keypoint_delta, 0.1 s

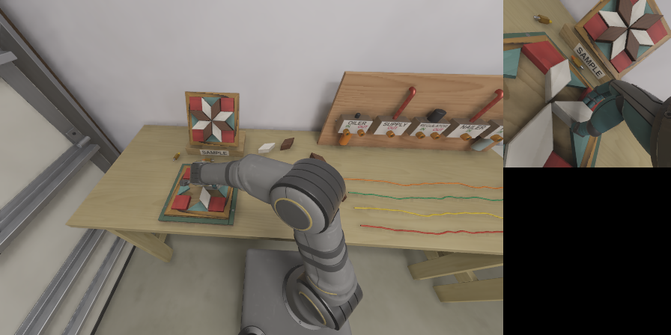R -142 558 398, 2 100 0, 5 0 100, 40, tips 12 12 104, 17 65 105, 3 65 105. Base. Camera 1459, 0 76 65, 100 0 0

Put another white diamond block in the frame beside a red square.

R502487502500499490500499509t500495500i500506500m500506500 B500500500
